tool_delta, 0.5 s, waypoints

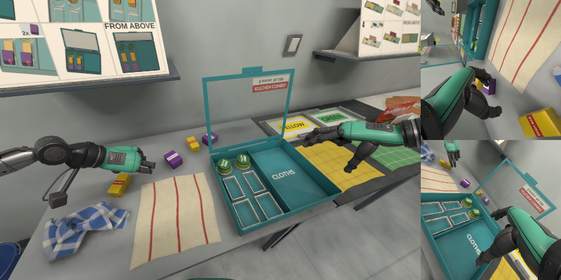R 328 291 270, -20 97 16, -74 -26 63, 96, tips 15 -12 123, 23 106 124, 6 106 125, -10 40 66, -21 39 60. L -250 394 302, -10 86 50, -99 -8 -6, 59, tips 15 -10 124, 24 -84 125, 6 -84 125, -10 -40 66, -21 -39 60. Base. Head 0 33. Camera 492, 0 65 76, 100 0 0

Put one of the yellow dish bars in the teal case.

R500500500500500500500t500500500i500500500r500500500l500500500 L522592509494501500500t500500500i500501500m500500500r500500500l500500500 B500500500
